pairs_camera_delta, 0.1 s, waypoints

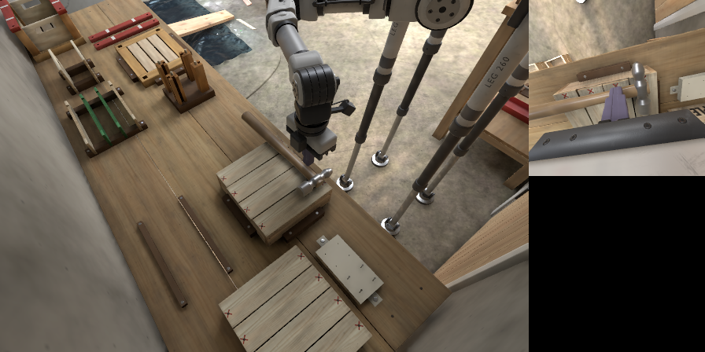R 107 -40 710, 8 54 84, 59 65 -48, 0. Base. Camera 686, -7 -54 -84

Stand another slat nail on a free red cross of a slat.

position x=+1 y=+11 z=+18 rotation rx=+0.6 ry=+0.4 rz=-0.3 grip=+1 | base forward=+0 left=+0 turn_left=+0.0
